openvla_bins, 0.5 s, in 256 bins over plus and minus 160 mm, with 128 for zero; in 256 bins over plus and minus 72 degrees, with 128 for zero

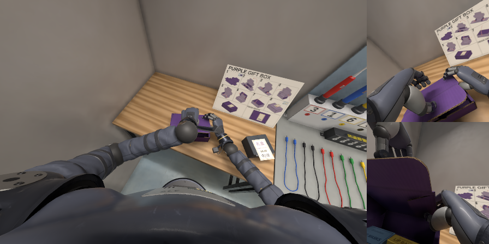R 123 -12 729, -63 -33 71, 10 -93 -35, 1, tips 14 45 120, 20 60 125, 5 62 125, -11 63 122, -28 59 109. L 57 -2 608, 12 33 94, -7 94 -32, 46, tips 14 -17 125, 21 -77 125, 4 -78 125, -13 -79 121, -27 -81 110. Base. Head 5 59. Camera 723, 0 -52 -86

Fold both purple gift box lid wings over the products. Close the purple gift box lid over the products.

128 129 129 128 128 128 0 129 127 128 128 124 125 128 127 127 128 128 128 128 128 128 128 113 105 121 127 129 0 129 108 123 128 140 126 128 137 126 128 134 128 128 134 128 128 128 128 128 128
